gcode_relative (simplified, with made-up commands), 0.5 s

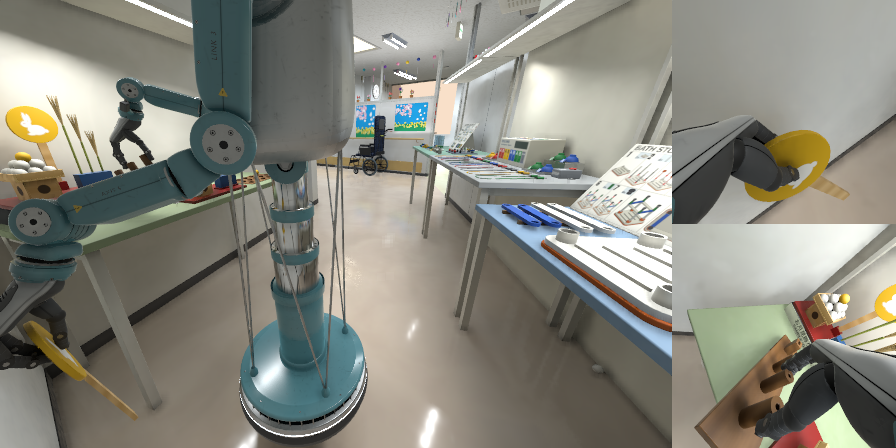R 539 -241 942, -27 -7 -96, 96 -1 -27, 78, tips 15 2 125, 21 95 127, 5 95 126. L 380 335 700, -10 -16 -98, -62 -76 19, 3, tips 16 -37 125, 21 -55 125, 5 -55 125. Base. Camera -74 677 1036, -7 -93 -37, -100 8 -1

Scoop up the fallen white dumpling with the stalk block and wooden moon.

T1 G91 G1 X0.0 Y0.0 Z0.0 A0.0 B0.0 C0.0 S63.1
T1 M100 (middle) -1.1 1.2 0.8
T2 G91 G1 X0.0 Y0.0 Z0.0 A0.0 B0.0 C0.0 S0.0
M100 (base) -0.7 0.2 0.0
